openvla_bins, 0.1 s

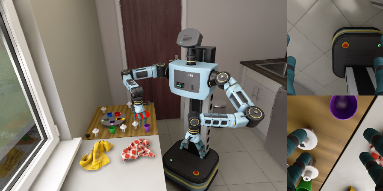R -25 174 1258, 7 90 43, 43 36 -83, 72, tips 19 -44 131, 19 44 131, -19 43 131, -19 -43 131. L 294 328 1084, 8 90 42, -76 -22 61, 112, tips 19 66 131, 19 -66 131, -19 -66 131, -19 66 131. Base. Camera 1493, -8 -90 -42

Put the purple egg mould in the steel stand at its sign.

133 131 130 128 128 128 164 128 128 128 128 128 128 128 128 128 128 128 128 128 128 128 128 128 128 255 128 128 128 128 128 128 128 128 128 128 128 128 128 128 128
